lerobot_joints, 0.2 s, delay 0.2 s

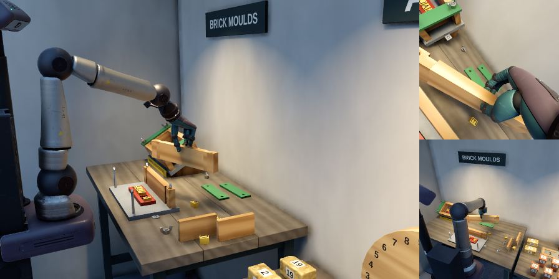R joints -20 5 -13 104 14 36 -21, 520 95 213, -1 -1 -100, 95 32 -1, 18, tips 15 31 124, 24 64 125, 7 64 125, -10 43 56, -22 41 51. Torso joints 613. Base. Camera -68 -1269 575, 45 87 -22, 89 -46 -2
{"j1.pos": -19.6, "j2.pos": 5.1, "j3.pos": -13.3, "j4.pos": 104.2, "j5.pos": 13.9, "j6.pos": 35.9, "j7.pos": -20.8, "grip.pos": 19, "thumb_x.pos": 15.0, "thumb_y.pos": 31.1, "thumb_z.pos": 123.8, "index_x.pos": 24.3, "index_y.pos": 64.1, "index_z.pos": 125.1, "middle_x.pos": 7.1, "middle_y.pos": 64.4, "middle_z.pos": 124.8, "ring_x.pos": -10.1, "ring_y.pos": 42.5, "ring_z.pos": 55.9, "little_x.pos": -22.0, "little_y.pos": 41.5, "little_z.pos": 51.0, "t1.pos": 613.3, "forward.pos": 0.0, "left.pos": 0.0, "turn_left.pos": 0.0}

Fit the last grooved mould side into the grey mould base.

{"j1.pos": -31.5, "j2.pos": -6.3, "j3.pos": -3.5, "j4.pos": 117.3, "j5.pos": -25.2, "j6.pos": 37.0, "j7.pos": 40.3, "grip.pos": 3, "thumb_x.pos": 17.9, "thumb_y.pos": 59.1, "thumb_z.pos": 112.8, "index_x.pos": 21.5, "index_y.pos": 51.0, "index_z.pos": 120.0, "middle_x.pos": 5.8, "middle_y.pos": 49.6, "middle_z.pos": 118.5, "ring_x.pos": -10.6, "ring_y.pos": 42.1, "ring_z.pos": 56.4, "little_x.pos": -21.2, "little_y.pos": 40.6, "little_z.pos": 51.7, "t1.pos": 613.4, "forward.pos": 0.0, "left.pos": 0.0, "turn_left.pos": 0.0}
